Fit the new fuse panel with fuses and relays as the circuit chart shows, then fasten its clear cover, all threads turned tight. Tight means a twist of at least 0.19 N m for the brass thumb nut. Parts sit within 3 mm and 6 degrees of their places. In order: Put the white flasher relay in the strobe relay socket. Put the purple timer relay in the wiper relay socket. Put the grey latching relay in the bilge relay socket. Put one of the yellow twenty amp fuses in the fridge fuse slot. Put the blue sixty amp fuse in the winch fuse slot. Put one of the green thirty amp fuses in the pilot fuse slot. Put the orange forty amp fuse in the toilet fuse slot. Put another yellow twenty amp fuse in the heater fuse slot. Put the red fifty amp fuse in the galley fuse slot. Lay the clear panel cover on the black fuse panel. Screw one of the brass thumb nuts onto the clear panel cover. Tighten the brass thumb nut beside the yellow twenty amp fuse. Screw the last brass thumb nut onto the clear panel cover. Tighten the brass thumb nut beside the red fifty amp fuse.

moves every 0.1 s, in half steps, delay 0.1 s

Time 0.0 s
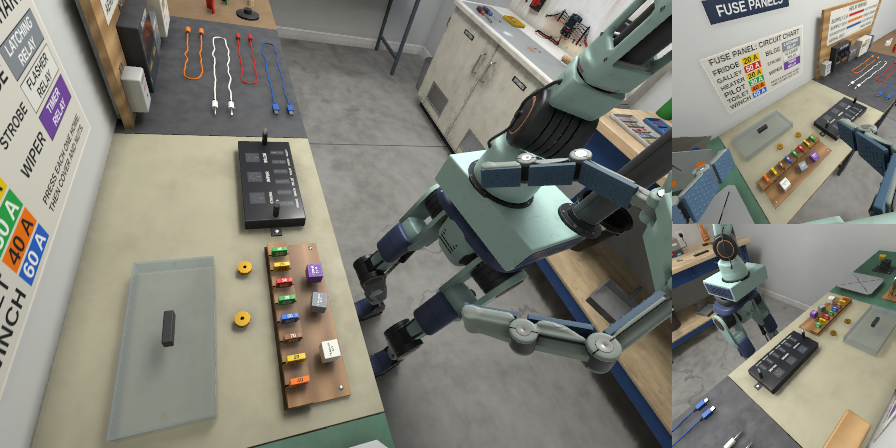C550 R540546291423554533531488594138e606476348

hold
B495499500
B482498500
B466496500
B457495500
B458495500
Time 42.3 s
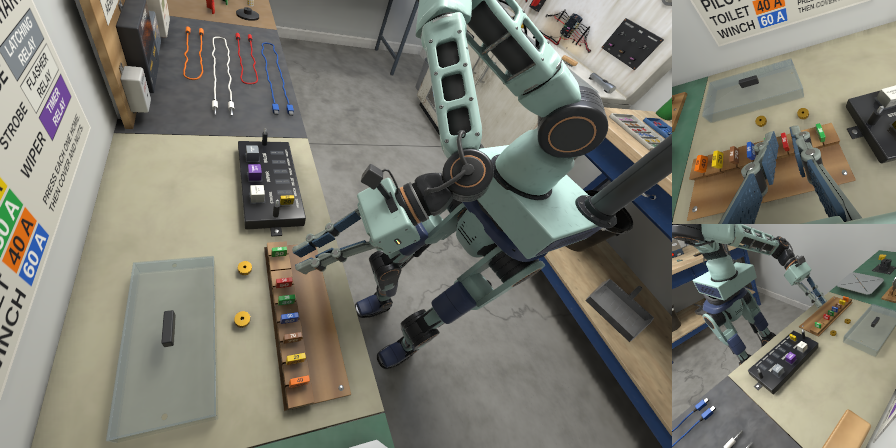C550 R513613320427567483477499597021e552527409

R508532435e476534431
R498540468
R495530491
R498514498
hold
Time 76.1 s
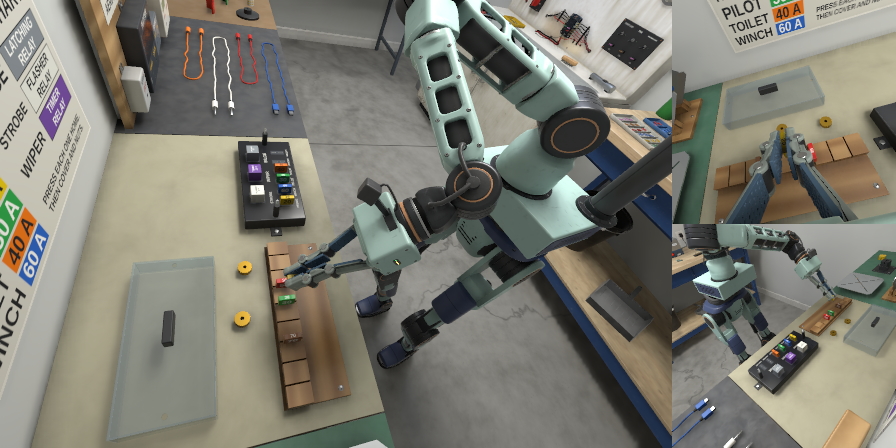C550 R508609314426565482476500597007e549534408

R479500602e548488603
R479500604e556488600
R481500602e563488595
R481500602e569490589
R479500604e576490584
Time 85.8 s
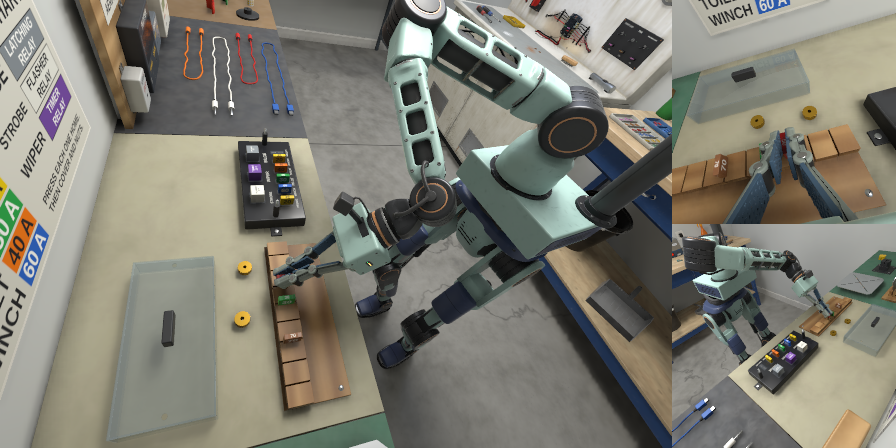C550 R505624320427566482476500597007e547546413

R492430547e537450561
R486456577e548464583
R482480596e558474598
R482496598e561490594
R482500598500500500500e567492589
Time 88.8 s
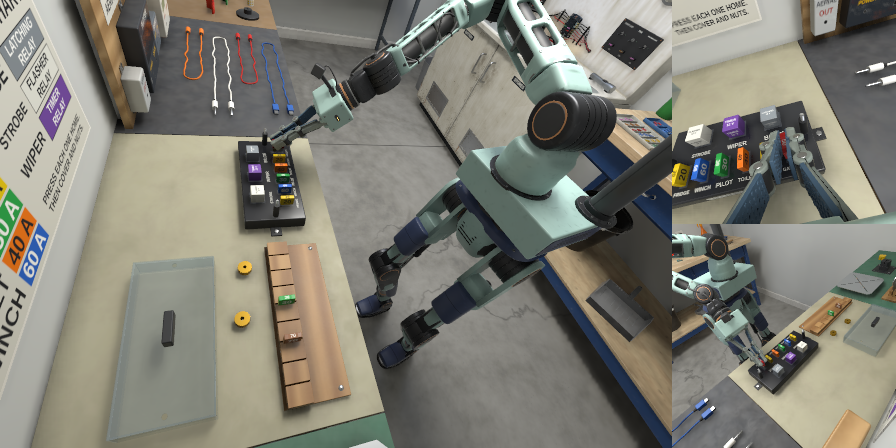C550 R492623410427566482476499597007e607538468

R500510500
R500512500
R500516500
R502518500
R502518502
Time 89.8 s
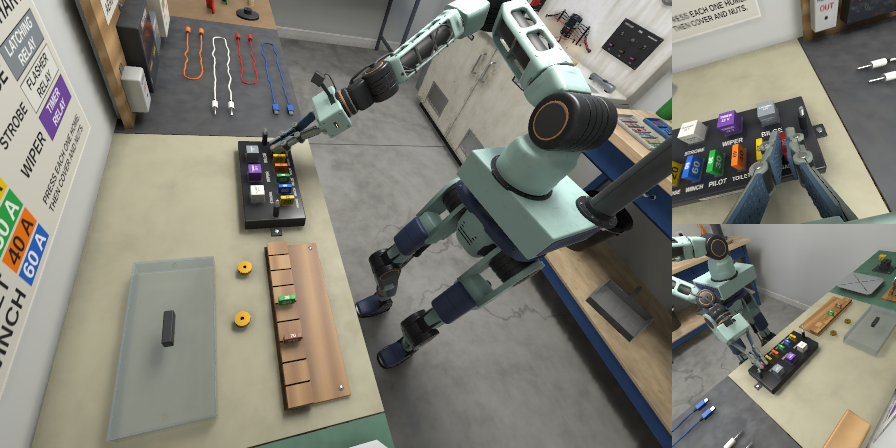C550 R492627410426565482476499597007e607544469

R502534502
R496504500500500498500
R498504502
hold
hold
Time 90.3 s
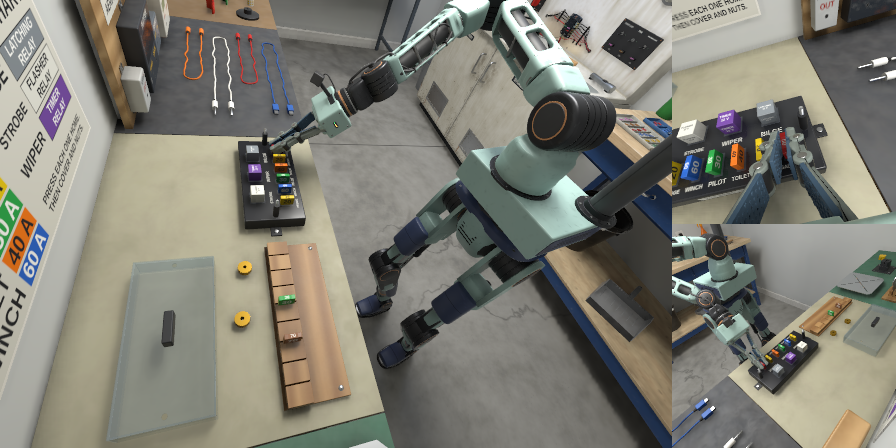C550 R492627410426565482475499597007e607543469

hold
hold
R500500500
hold
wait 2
R500500500500500500514
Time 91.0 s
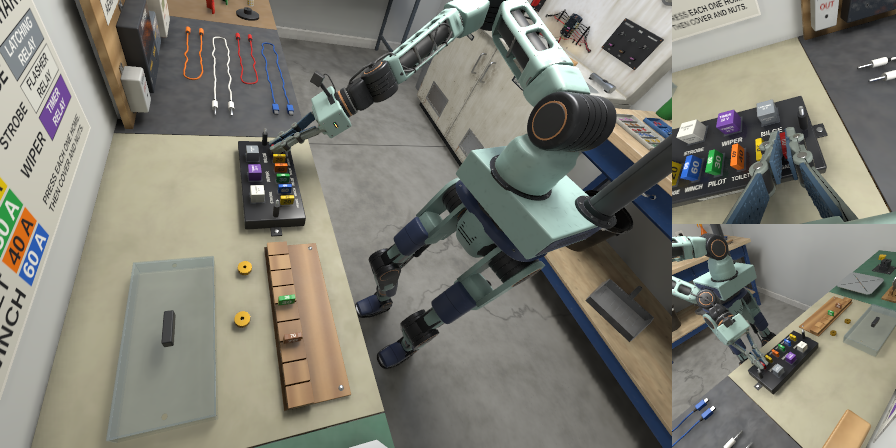C550 R492627410426565482476499597007e607543469

hold
hold
hold
hold
R502488500500500498500
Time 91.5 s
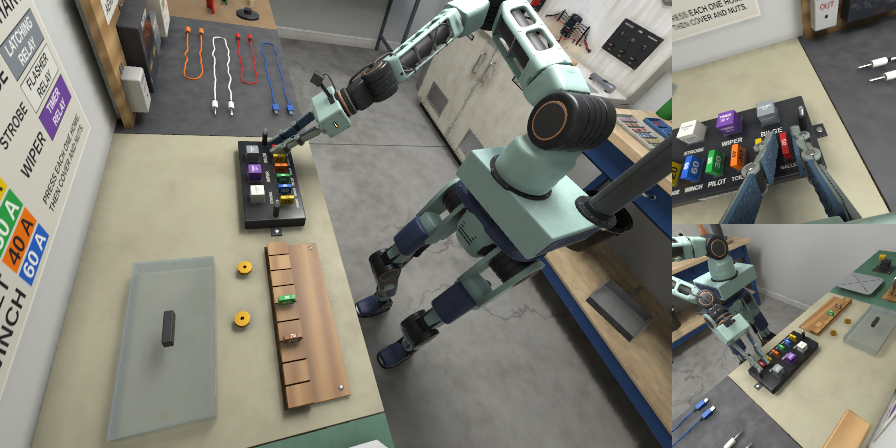C550 R492627410426565482476499597021e607543469

R508470503500500496540
R509448491500500498540
R508432471500500500540
R500442439500500500540
R489472410500500500531e448506483
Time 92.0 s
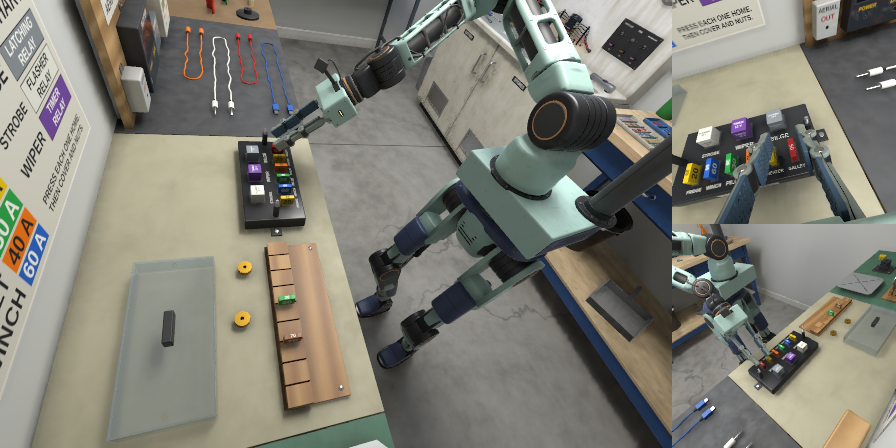C550 R494617408427566482476499597043e608530465

R483496393e423540484
R481502393498500502500e416538475
R481500391e412530463
R482500389500500502500e409526454
R481502391e410526446
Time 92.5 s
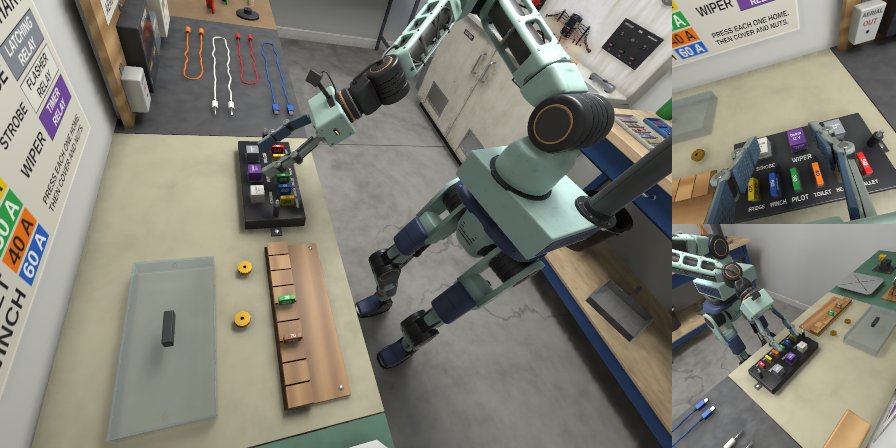C550 R489613381427566482476500597074e588535459

R483500391
R483500393500500502500
R481500391e423520424
R483502393498500502500e431522421
R483502391e436518415
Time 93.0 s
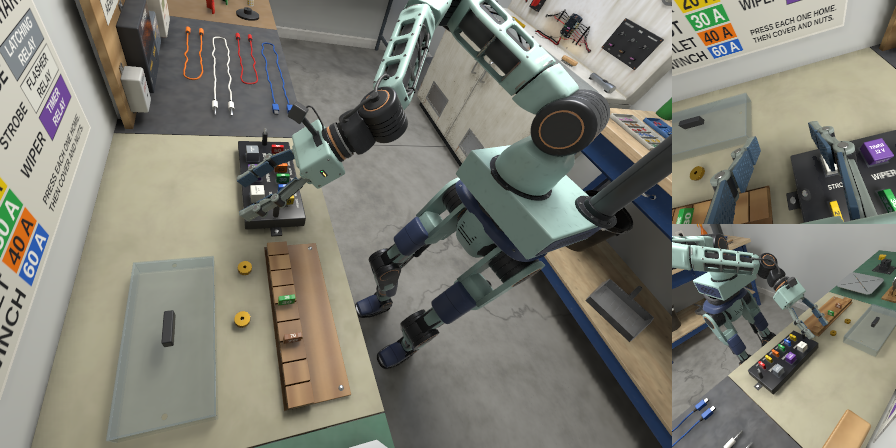C550 R483613351426565482476499597074e565540441

R483500391e441520408
R483500393e449518407
R483500395e457516406
R483500391500500502500e462516401
R483502393e470516403
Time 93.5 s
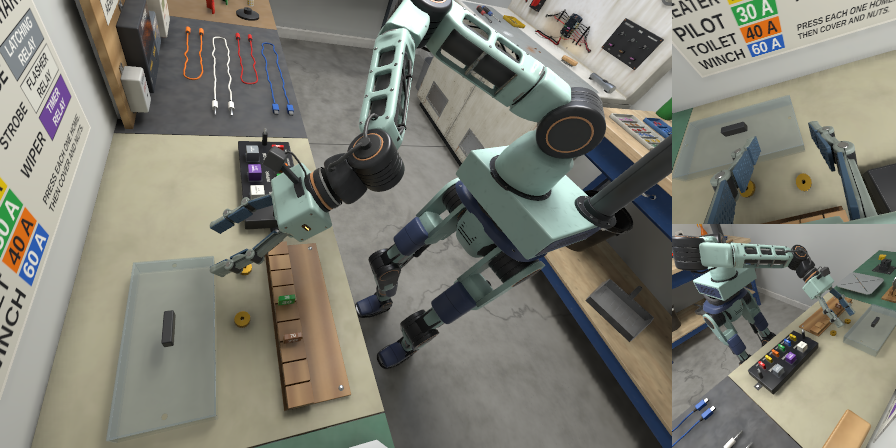C550 R477613322426564482476500597074e549545416

R483502395e476520402
R482506415498500502500
R481512443
R483512474
R493506491
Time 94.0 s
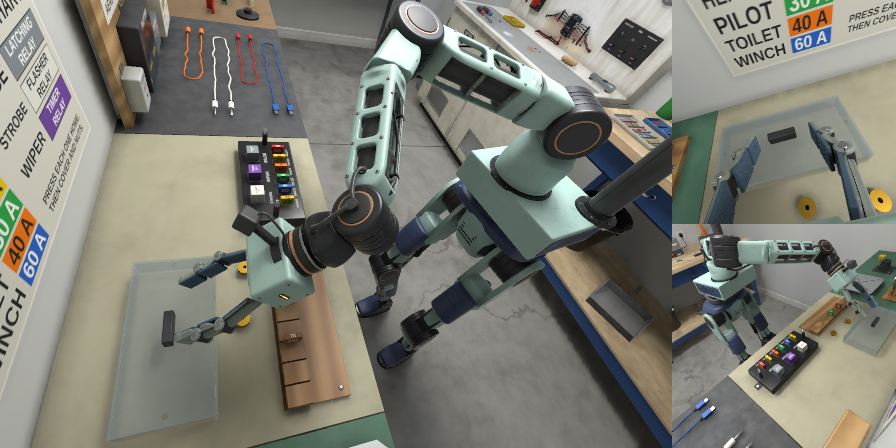C550 R471615297425563482477500597074e542549393

hold
hold
R498502500
R490510497500498502500
R481520494501498504500
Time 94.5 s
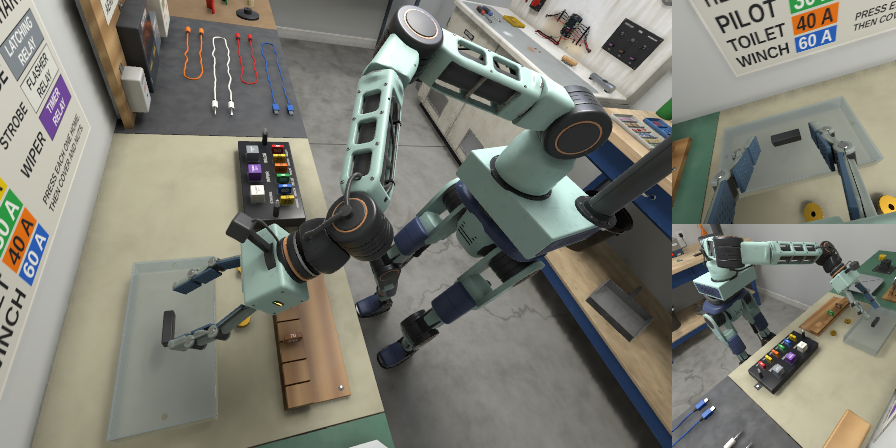C550 R470616296425563481477501597074e542550391

R477530493e496526485
R479534491e497530492
R482530496
R486522498
hold
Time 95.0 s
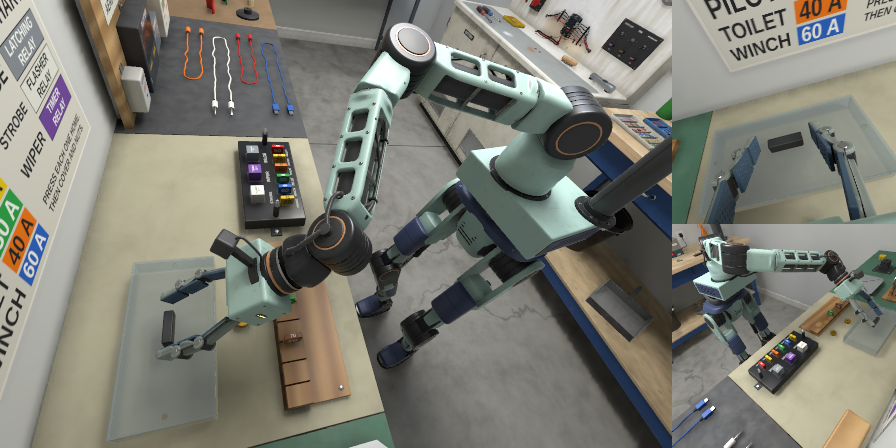C550 R465623295424562481476500597074e541556388

R498504500
hold
R500500500500500500460
R500500500500500500460
R500498500500500500460
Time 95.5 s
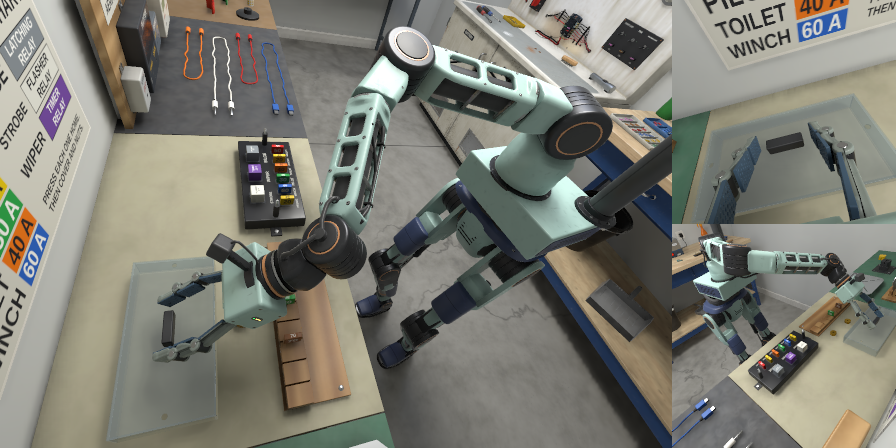C550 R464624294424562481476500597069e541557388

R500500500500500500460
R500500500500500500460
R500500500500500500490
R500500500500500500490
R500500500500500500490
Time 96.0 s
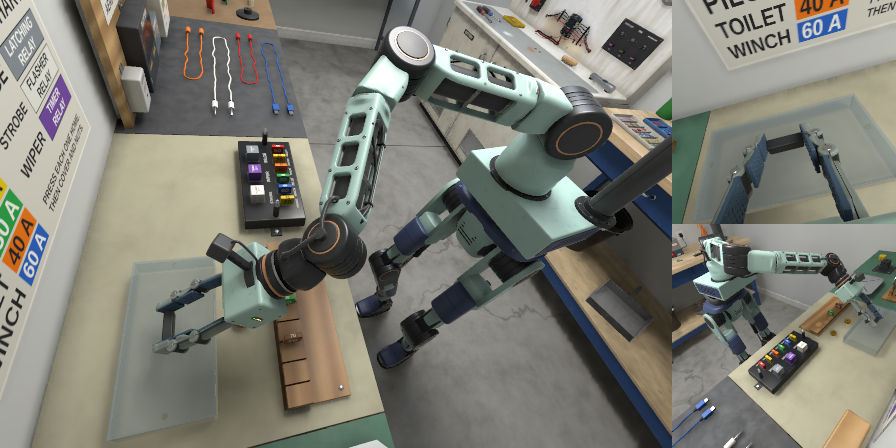C550 R464624294424562481476500597049e541557388

hold
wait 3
R500478500
R500454500
R500426502
R503414508e506450517
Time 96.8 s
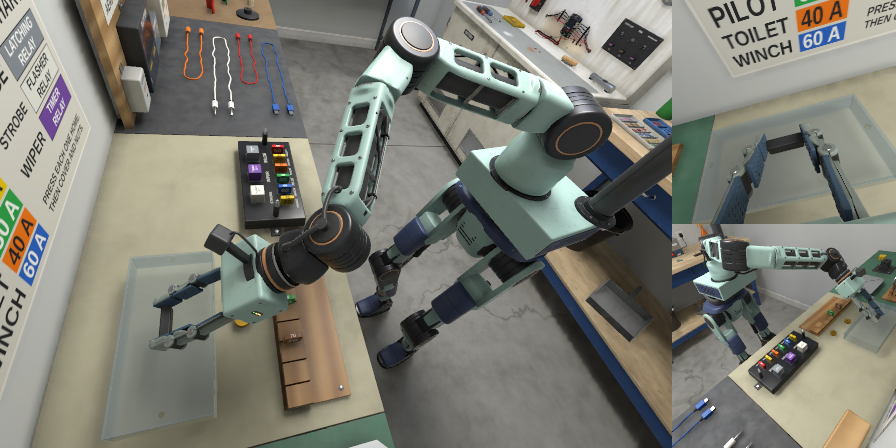C550 R464618294424562481476500597049e542553388

R508418535e509452543
R516440565e513458570
R521468587e519468589
R524488598e524476598
R526500602e528482596
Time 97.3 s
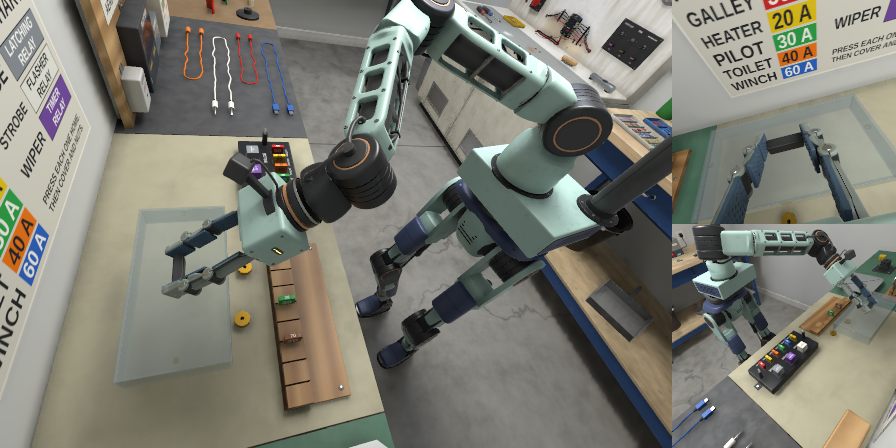C550 R469602309424562481475500597049e545541402

R526500602e534484595
R527500604e541484592
R526500602e547484591
R526500602e553486589
R525500604e560486586
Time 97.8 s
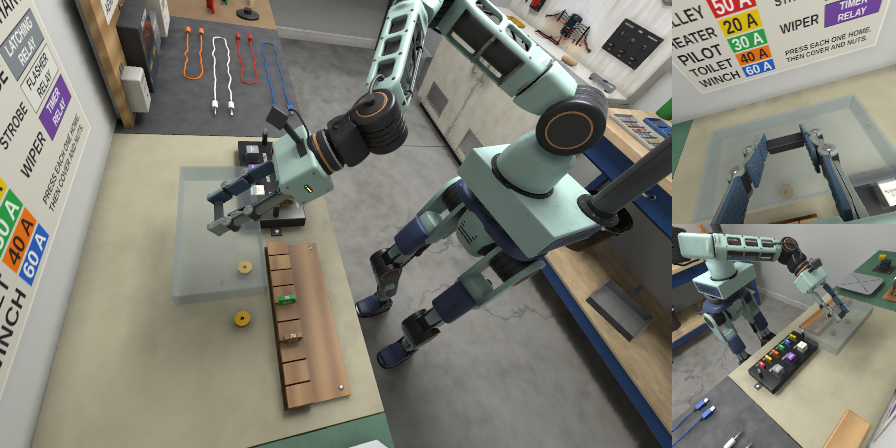C550 R477603337424562481476499597049e556537427

R526498602e564490581
R525500604
R526500602
R528500602e584486569
R526498600e585490561
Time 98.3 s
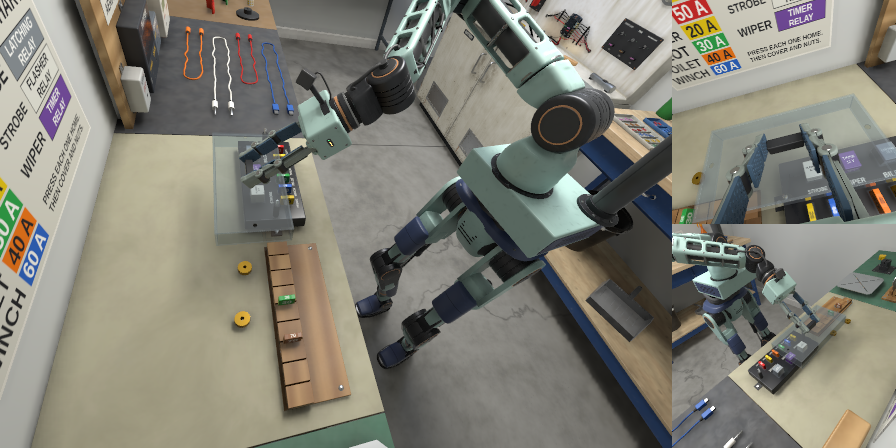C550 R485603365424562481475499597049e575533449

R524498598e586488553
R522504583e574492539
R520512569e561498530
R511526542e530516520
R504538517e502532512
